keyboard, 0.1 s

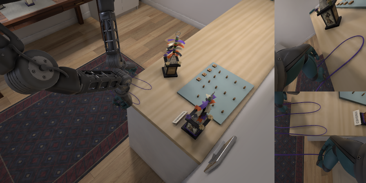R -99 765 503, -59 80 -10, 79 60 13, 0, tips 18 38 106, 19 50 107, 7 45 63, -11 43 55. L -36 816 766, -1 100 1, -65 0 -76, 20, tips 17 -23 106, 17 -71 107, 6 -43 75, -10 -40 66. Base. Camera 1612, 1 79 62, 100 -1 0

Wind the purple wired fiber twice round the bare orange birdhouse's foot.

L> f2
